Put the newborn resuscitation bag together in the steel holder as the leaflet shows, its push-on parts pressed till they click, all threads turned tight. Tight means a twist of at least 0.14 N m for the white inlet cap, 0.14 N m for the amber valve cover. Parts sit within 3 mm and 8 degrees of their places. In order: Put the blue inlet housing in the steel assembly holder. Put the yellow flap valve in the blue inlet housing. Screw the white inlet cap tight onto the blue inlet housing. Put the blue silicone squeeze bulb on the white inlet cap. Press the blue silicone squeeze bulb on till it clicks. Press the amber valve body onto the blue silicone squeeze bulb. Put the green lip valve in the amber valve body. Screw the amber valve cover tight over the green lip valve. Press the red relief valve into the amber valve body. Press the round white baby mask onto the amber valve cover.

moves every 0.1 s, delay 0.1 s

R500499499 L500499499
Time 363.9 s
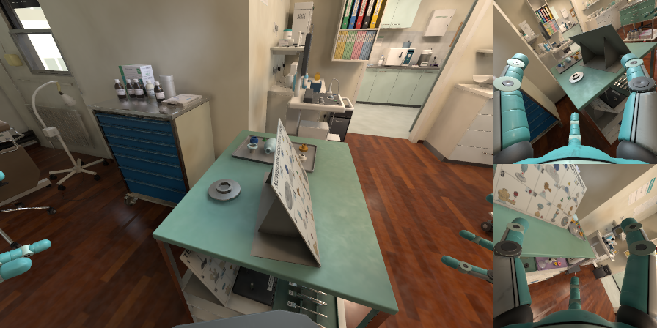C533 R612582313447507585577463552142t500418647i571541647m429541647e626510254 L413557299571507571571495430142t500582647i571459647m429459647e366607214 E493533

E509501
E532505
E565511
E600517
E628521
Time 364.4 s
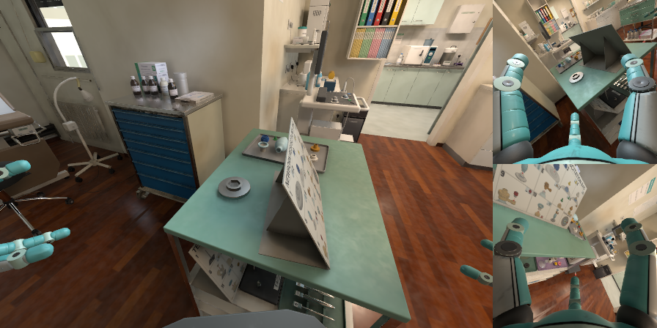C534 R619582302455507589582463544142t500418647i571541647m429541647e627510242 L420557306577507564564495423142t500582647i571459647m429459647e364607226 E498533

E643523
E644523
E630521
E602517
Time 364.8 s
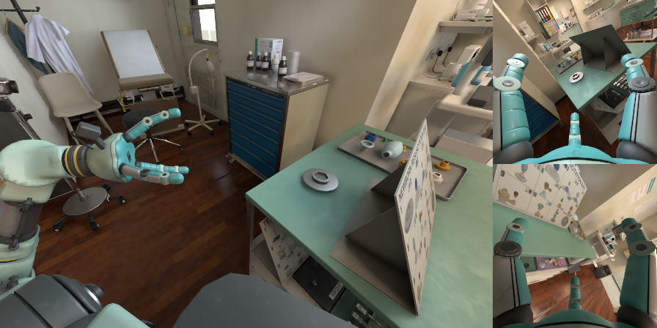C539 R638580229508507599593463496142t500418647i571541647m429541647e614508173 L469555335599507515515495401142t500582647i571459647m429459647e381605295 E529539

E565511
hold
hold
hold
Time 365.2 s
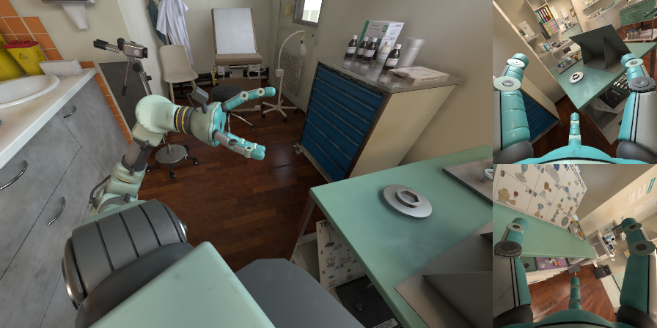C542 R628579181541507591586463464142t500418647i571541647m429541647e587507137 L506554339598507480480495402142t500582647i571459647m429459647e409604331 E549542

hold
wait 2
R499498500
R499494500e500495500 L499495500e500496500
R499486500e500488500 L499487500e500488500
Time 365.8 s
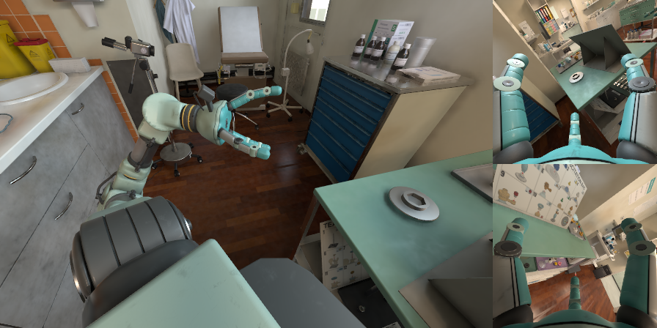C542 R627579179543507590585463463142t500418647i571541647m429541647e585507135 L508554338597507479479495402142t500582647i571459647m429459647e411604333 E550542

R499477499e500478500 L499477500e500478501
R499470499e500472501 L499470499e500471502
R499468499e500470501 L499468499e500470502
R499471500e501472500 L499471499e500472500
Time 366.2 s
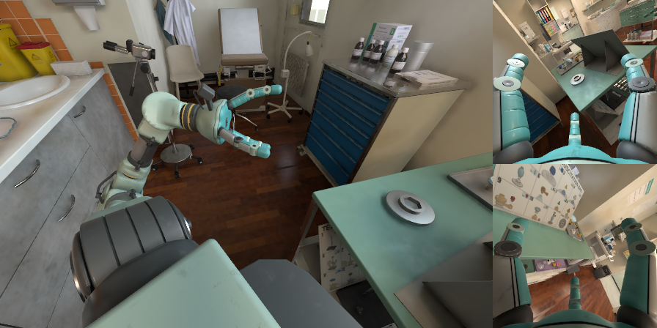C542 R627578179543507590585463463142t500418647i571541647m429541647e585508135 L508553339597507479479495402142t500582647i571459647m429459647e411605333 E550542

R499479500e501479499 L499479500e500479497
L499488500
hold
hold
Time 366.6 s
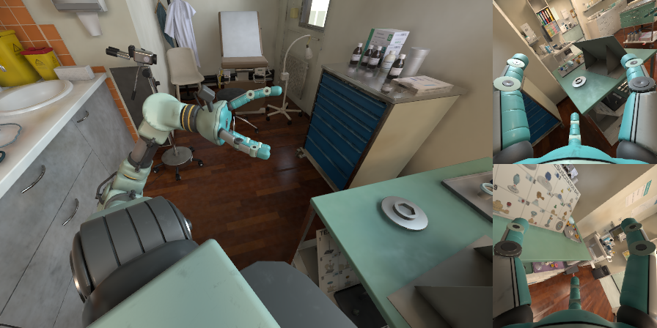C542 R627579179543507590585463463142t500418647i571541647m429541647e585507135 L508554339597507479479495402142t500582647i571459647m429459647e411605332 E550542

hold
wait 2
L499499499
L501499498500501501500
L504500497501502502500
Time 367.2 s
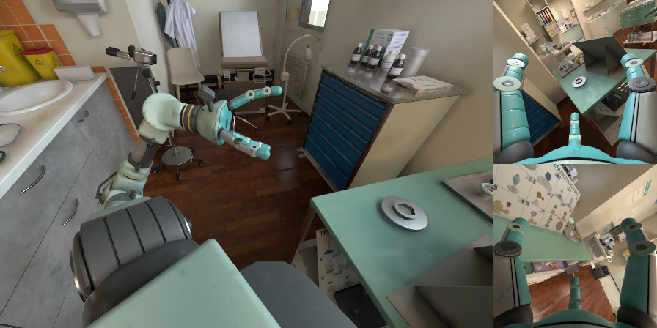C542 R627579179543507590585463463142t500418647i571541647m429541647e585507135 L508554339597507479479495402142t500582647i571459647m429459647e411604332 E550542

L508502497501503504500e504492511
L511503496502504505500e506490514
L514505496502504507500e508487518
L516506495503505509500e508482521
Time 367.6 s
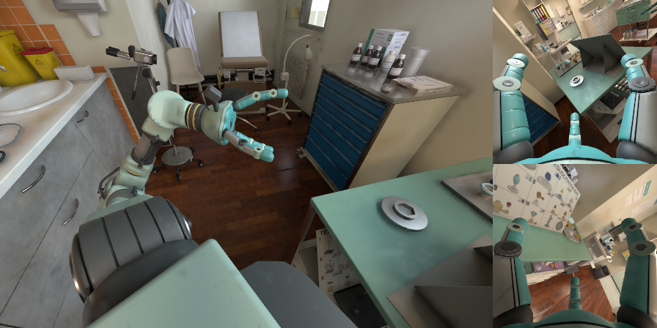C542 R627579179543507590585463463142t500418647i571541647m429541647e585507135 L511555337596511475476495403142t500582647i571459647m429459647e412602335 E550542

L517509494504505512500e509477524
L518510494505505514500e510472526
L518513495506505516500e509468526
L517515497507504517500e509464526
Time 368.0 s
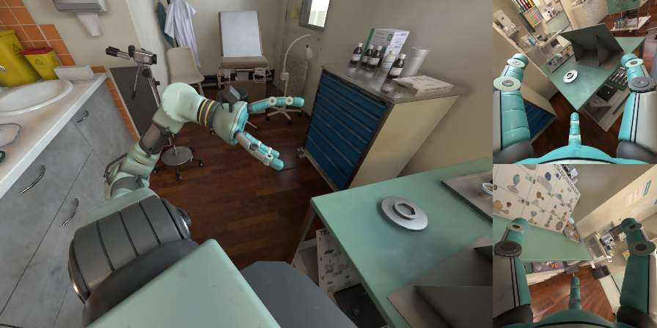C542 R627579179543507590585463463142t500418647i571541647m429541647e585507135 L516559335592525471471496404142t500582647i571459647m429459647e414596342 E550542

L514518499507503519500e506459524
L510520502508501520500e503456521
L506522506509499522500e502451519
L501523511510497523500e501449516
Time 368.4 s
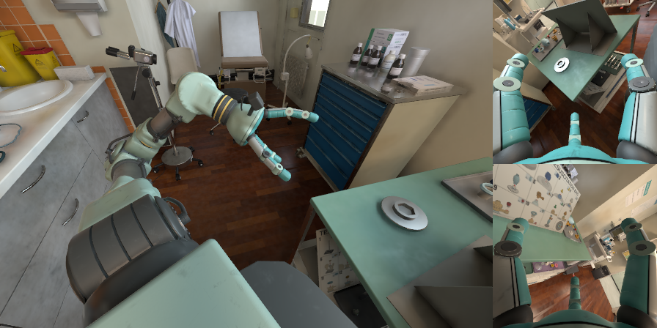C542 R627579179543507590585463463142t500418647i571541647m429541647e585507135 L521565335584546471468497405142t500582647i571459647m429459647e417584350 E550542

L494524517510494525500e497446512
L487524523510491525500e493444506
L479523528510488525500e490444501
L470521533510486525500e485445494
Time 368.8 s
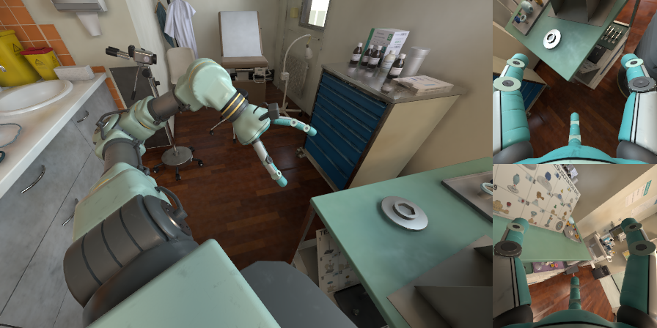C542 R627579179543507590585463463142t500418647i571541647m429541647e585507135 L519574341570569482475501403142t500582647i571459647m429459647e416567354 E550542

L462519537510483524500e483446490
L453516539510481524500e479450484
L445514540509478523500e475454478
L438511539508477521500e473459473
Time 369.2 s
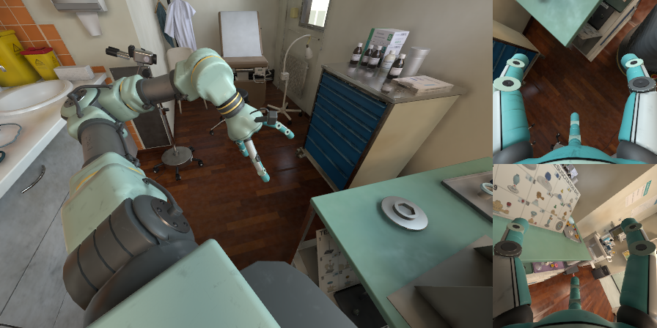C542 R627579179543507590585463463142t500418647i571541647m429541647e585507135 L508581354550586502492507401142t500582647i571459647m429459647e411550352 E550542

L432509537507475519500e472465469
L428507533506474518500e471471467
L424506528505473516500e472478465
L423506522504474514500e472483463
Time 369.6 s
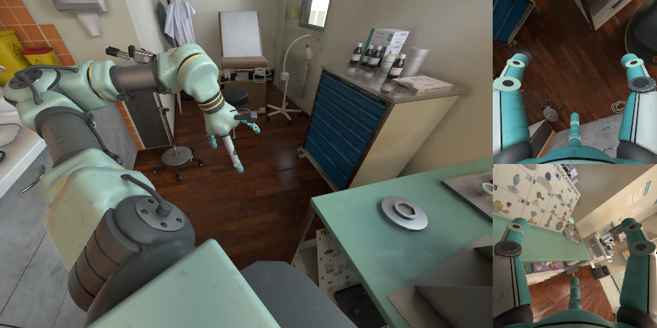C542 R627579179543507590585463463142t500418647i571541647m429541647e585507135 L486584366529594520516515403142t500582647i571459647m429459647e402538342 E550542

L424506516503474512500e473487462
L427507510501475511500e475491464
L431507505500476509500e477494465
L436508501500478508500e479498467
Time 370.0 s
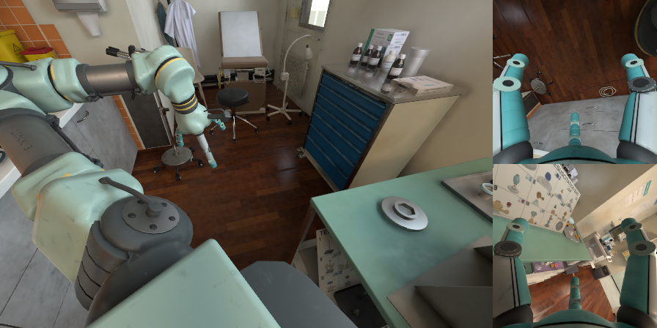C542 R627579179543507590585463463142t500418647i571541647m429541647e585507135 L462587372509596528541522411142t500582647i571459647m429459647e393533330 E550542

L441509498500480506500e481501468
L448509495499482505500e483503471
L455508493499484504500e486502474
L463507492498487503500e489503479
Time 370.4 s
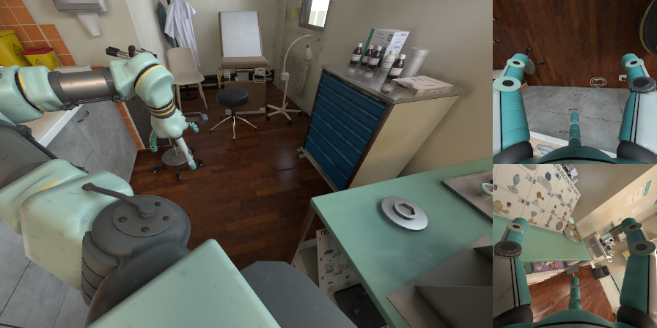C542 R627579179543507590585463463142t500418647i571541647m429541647e585507135 L444590372497596528558524422142t500582647i571459647m429459647e386533320 E550542

L471506492499490502500e491503482
L479505494499493501500e494502487
L487503496499495501500e496503493
Le499501498
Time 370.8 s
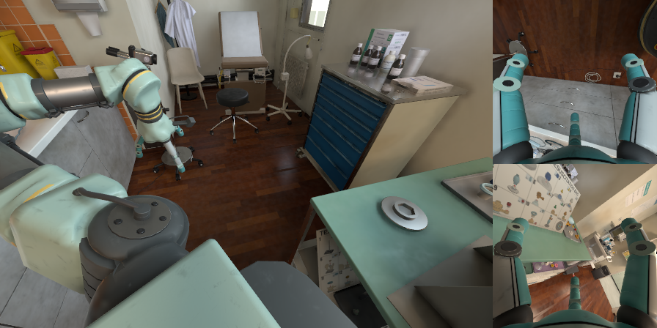C542 R627579179543507590585463463142t500418647i571541647m429541647e585507135 L434592370492596526566525429142t500582647i571459647m429459647e383534313 E550542

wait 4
L499499499
hold
hold
L499498499
B500505495
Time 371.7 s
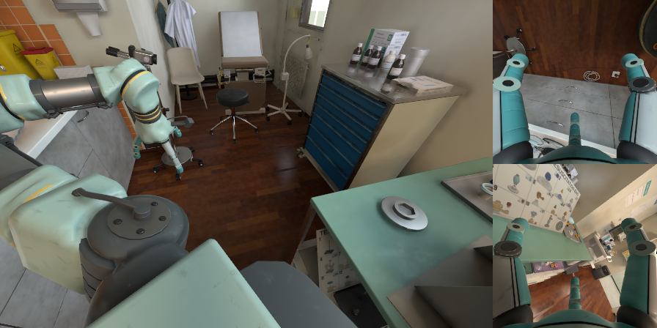C542 R627579179543507590585463463142t500418647i571541647m429541647e585507135 L433592370491596525567525430142t500582647i571459647m429459647e383534313 E550542

B500513488
B501523479
L496502503 B502531471
B503540463
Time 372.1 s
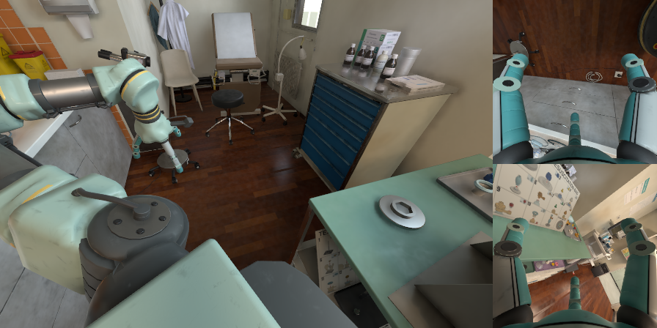C542 R627579180543507590585463463142t500418647i571541647m429541647e586507136 L433591370491596526567525430142t500582647i571459647m429459647e382534312 E550542

B503548455
B503555449
B504560443
L499500500 B505565438
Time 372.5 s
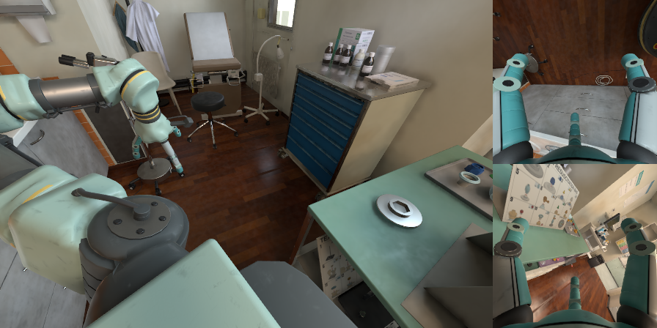C542 R627579179543507590585463463142t500418647i571541647m429541647e589507135 L433592370491596525567525430142t500582647i571459647m429459647e383534309 E550542

B506570434
B506573431
B507575430
B507575429
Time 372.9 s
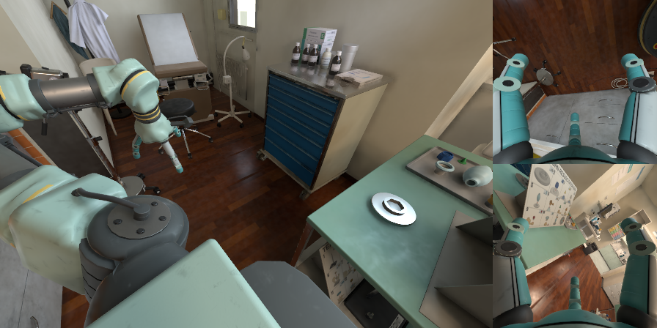C542 R627579179543507590585463463142t500418647i571541647m429541647e590507135 L433592370491596525567525430142t500582647i571459647m429459647e383534307 E550542

B507574430
B506572432
B506570435
B505566438
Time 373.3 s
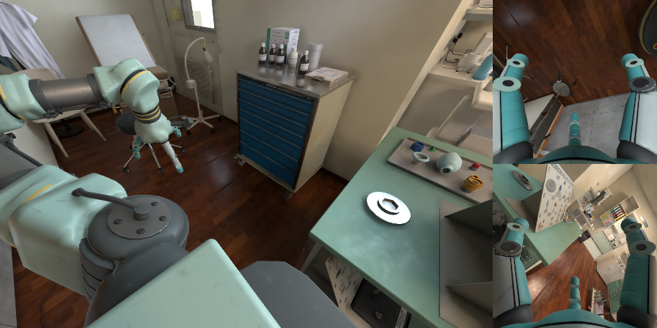C542 R627579179543507590585463463142t500418647i571541647m429541647e590507135 L433592370491596525567525430142t500582647i571459647m429459647e384534307 E550542

B505561442
B504554448
B503547456
B502540463
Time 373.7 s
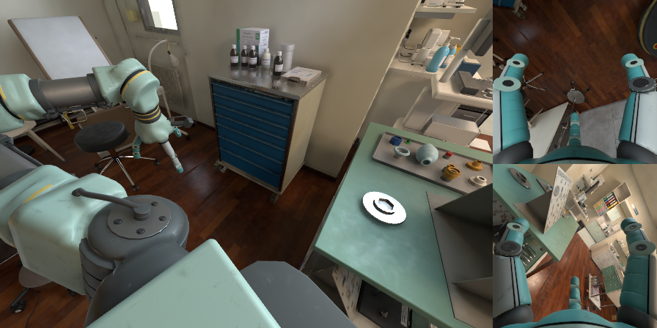C542 R628578179543507590585463463142t500418647i571541647m429541647e589507134 L434592370491596525567524430142t500582647i571459647m429459647e384534308 E550542

B501532471
B501523478
B501513487
B500505494
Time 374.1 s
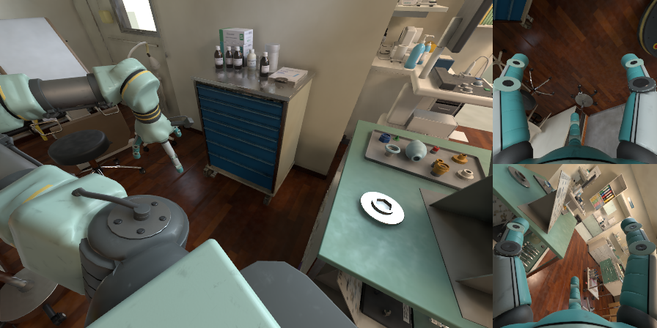C542 R628578179543507590585463463142t500418647i571541647m429541647e587507134 L434592369491596525567524430142t500582647i571459647m429459647e384534311 E550542

B499504495
B498508490
B497514482
B496519475
